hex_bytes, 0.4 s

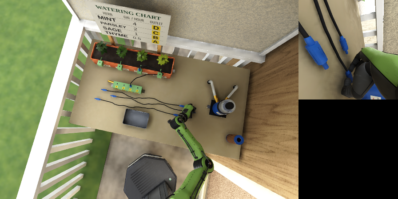R 297 1233 104, 65 75 -13, 21 -1 98, 9, tips 17 30 106, 18 64 107, 6 44 74, -10 41 66. Base. Camera 1234, -1 99 16, 100 1 0

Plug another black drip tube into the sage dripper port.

8097FC80080D7FE7F2F8F7FB8217FF7FF7D4800800800800800800800800800800
